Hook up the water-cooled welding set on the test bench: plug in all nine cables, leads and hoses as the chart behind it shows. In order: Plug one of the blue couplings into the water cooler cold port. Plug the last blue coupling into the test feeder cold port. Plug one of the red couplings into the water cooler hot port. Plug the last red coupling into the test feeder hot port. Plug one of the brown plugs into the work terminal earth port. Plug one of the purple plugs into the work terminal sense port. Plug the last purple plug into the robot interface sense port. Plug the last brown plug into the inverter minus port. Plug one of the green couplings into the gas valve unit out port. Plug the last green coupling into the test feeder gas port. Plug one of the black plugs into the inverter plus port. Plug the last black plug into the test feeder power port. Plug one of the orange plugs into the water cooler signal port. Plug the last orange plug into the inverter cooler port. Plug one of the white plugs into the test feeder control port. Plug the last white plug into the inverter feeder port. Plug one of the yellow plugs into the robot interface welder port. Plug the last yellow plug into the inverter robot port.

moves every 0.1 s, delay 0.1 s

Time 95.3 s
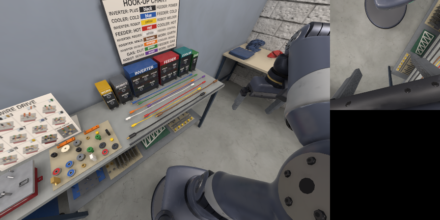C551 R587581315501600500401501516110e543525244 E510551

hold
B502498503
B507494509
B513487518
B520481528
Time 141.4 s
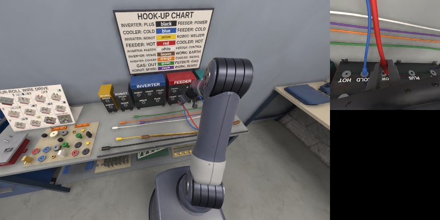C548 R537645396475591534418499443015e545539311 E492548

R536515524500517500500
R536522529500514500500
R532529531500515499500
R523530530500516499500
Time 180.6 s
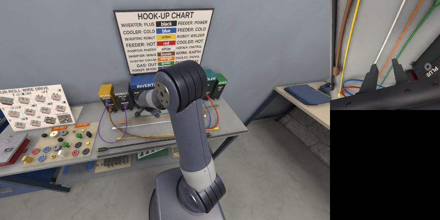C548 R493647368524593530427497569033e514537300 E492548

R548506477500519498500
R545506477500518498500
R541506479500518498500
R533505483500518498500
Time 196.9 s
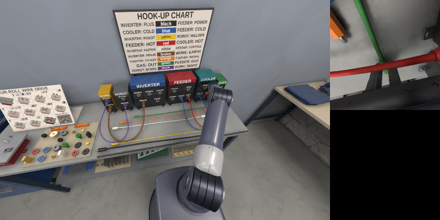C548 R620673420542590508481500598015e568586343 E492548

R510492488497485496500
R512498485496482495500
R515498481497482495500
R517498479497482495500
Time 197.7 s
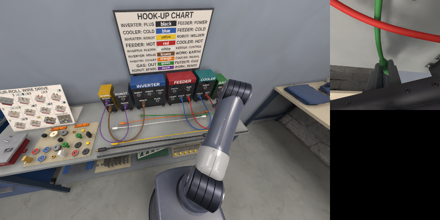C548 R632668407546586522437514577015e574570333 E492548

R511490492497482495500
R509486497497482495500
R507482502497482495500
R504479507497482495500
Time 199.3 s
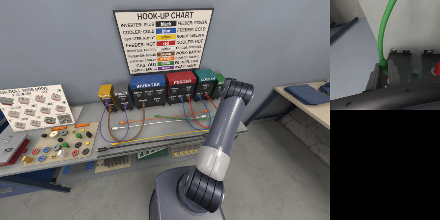C548 R629651431532581549412545484015e575570332 E492548

hold
hold
hold
hold
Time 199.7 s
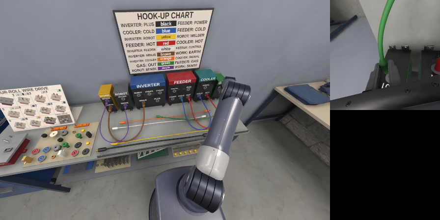C548 R629651433532581549412545484015e575573334 E492548

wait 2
R498499504
R497500508
R497500510
R498498510500500499500
R498499510
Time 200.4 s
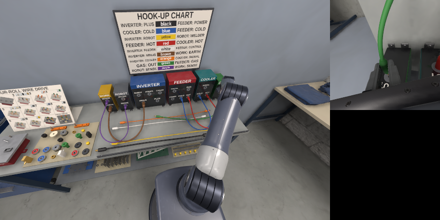C548 R628651436532581549412545484015e575575336 E492548

R497499511
R497499510
R497498511
R497498512
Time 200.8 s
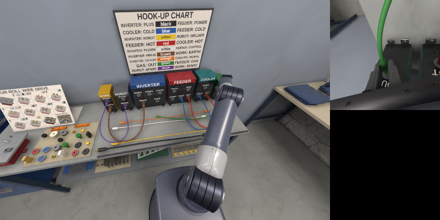C548 R627651441533581548412545484015e574580339 E492548

R497498513
R497498512
hold
hold
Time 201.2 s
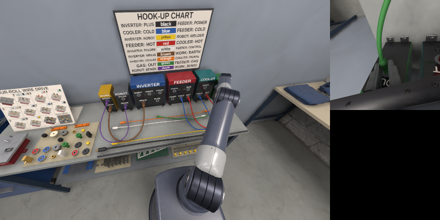C548 R627651443533582547412545484015e574585341 E492548

hold
hold
R499498503
R501498498
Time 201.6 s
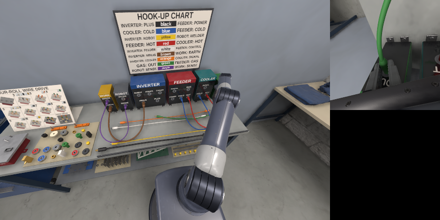C548 R627651443533582547412545484015e574585341 E492548

R501498497
hold
hold
hold
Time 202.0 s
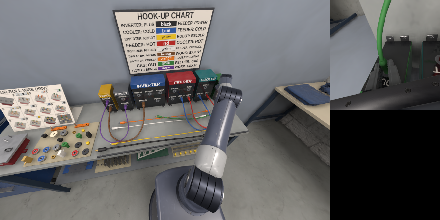C548 R627651442533581549412545484015e574582339 E492548

hold
R500498498500500500510
R500498497500500500509
R500499498
hold
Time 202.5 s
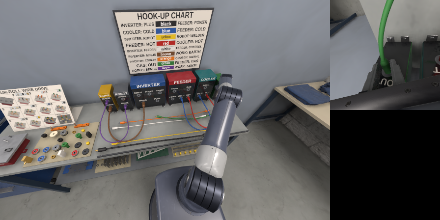C548 R627651442533581549412545484024e574582339 E492548

R494491491500500500503
R485476476
R474472466500497501500
R462485465498492503500
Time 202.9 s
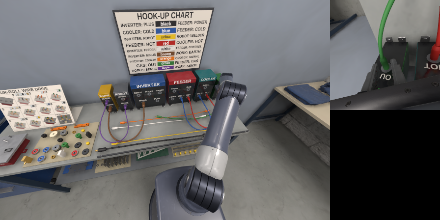C548 R623645436532581549413545483027e572573336 E492548

R454498469496489503500
R449501473496490503500
R451501477496490503500
R457501484496487504500
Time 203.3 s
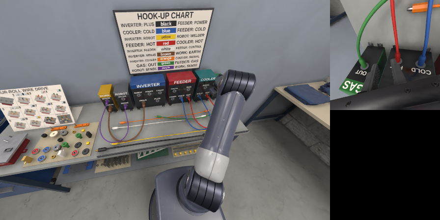C548 R603643423522584550414541469027e565556326 E492548

R457502486495485505500
R451501485495484505500
R447500484496485505500
R443500482496486505500
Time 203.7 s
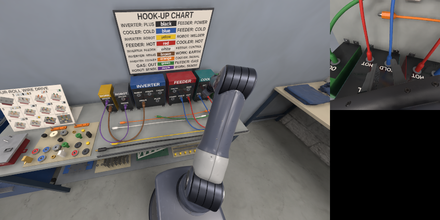C548 R583644417506588547421533448027e559549321 E492548

R443500482495486504500
R444499482495486504500
R444500482496486505500
R444500482496486505500
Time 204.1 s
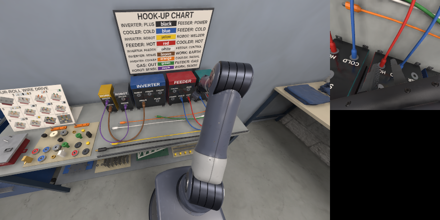C548 R559644409491591541432525431027e551544317 E492548

R444499482495486505500
R444499482496486505500
R446500483496486504500
R448500483496485504500
